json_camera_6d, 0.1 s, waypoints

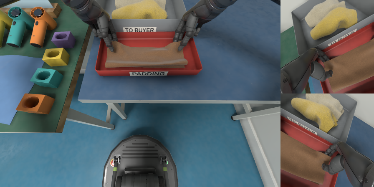R 147 -185 373, -20 67 72, -1 -73 68, 26, tips 15 26 124, 24 68 125, 6 67 125, -10 40 66, -21 39 60. L -105 -182 373, 21 66 72, 1 73 -68, 26, tips 15 -26 124, 24 -67 125, 7 -67 125, -10 -40 66, -21 -39 60. Base. Head 0 45. Camera 1085, 0 -39 -92
{"right": {"position": [0.147, -0.185, 0.373], "rotation": [-0.979, -0.132, -0.157, -0.010, -0.734, 0.679], "gripper": 0.026, "thumb": [0.015, 0.026, 0.124], "index": [0.024, 0.068, 0.125], "middle": [0.006, 0.067, 0.125], "ring": [-0.010, 0.040, 0.066], "little": [-0.021, 0.039, 0.060]}, "left": {"position": [-0.105, -0.182, 0.373], "rotation": [0.978, -0.150, -0.144, 0.012, 0.733, -0.680], "gripper": 0.026, "thumb": [0.015, -0.026, 0.124], "index": [0.024, -0.067, 0.125], "middle": [0.007, -0.067, 0.125], "ring": [-0.010, -0.040, 0.066], "little": [-0.021, -0.039, 0.060]}, "base": [0.000, 0.000, 0.000], "head": [-0.002, 0.784]}

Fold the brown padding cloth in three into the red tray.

{"right": {"position": [0.152, -0.195, 0.375], "rotation": [-0.979, -0.108, -0.173, -0.010, -0.821, 0.571], "gripper": 0.027, "thumb": [0.015, 0.026, 0.124], "index": [0.024, 0.067, 0.126], "middle": [0.006, 0.068, 0.125], "ring": [-0.010, 0.040, 0.066], "little": [-0.021, 0.039, 0.059]}, "left": {"position": [-0.110, -0.192, 0.374], "rotation": [0.977, -0.130, -0.168, 0.011, 0.820, -0.572], "gripper": 0.026, "thumb": [0.015, -0.026, 0.124], "index": [0.024, -0.067, 0.125], "middle": [0.007, -0.068, 0.125], "ring": [-0.010, -0.040, 0.066], "little": [-0.021, -0.039, 0.060]}, "base": [0.000, 0.000, 0.000], "head": [-0.003, 0.780]}
